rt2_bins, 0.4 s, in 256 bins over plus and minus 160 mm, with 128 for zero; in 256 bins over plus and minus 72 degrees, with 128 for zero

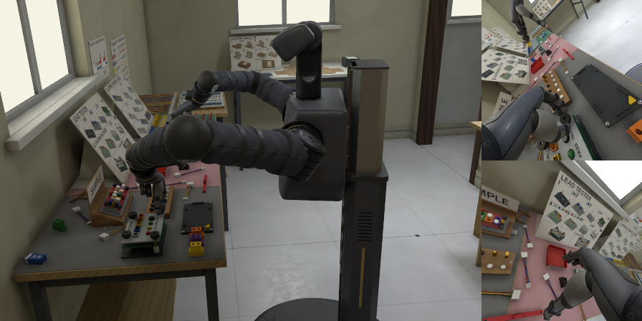R 489 -226 172, 0 0 -100, 97 -26 0, 96, tips 15 -12 123, 21 106 124, 4 106 125, -13 107 122, -28 104 102. L 472 136 71, 0 0 -100, -17 99 0, 21, tips 15 -29 125, 24 -64 125, 7 -65 125, -10 -43 56, -22 -42 50. Base. Camera 35 1300 659, 15 -92 -35, -99 -15 -4

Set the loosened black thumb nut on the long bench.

0 128 128 128 128 128 128 0 128 128 128 128 128 128 128 128 128 128 128 128 128 128 128 129 128 130 128 128 59 185 128 129 128 128 126 128 128 127 128 128 128 131 128 129 129 128 128 128
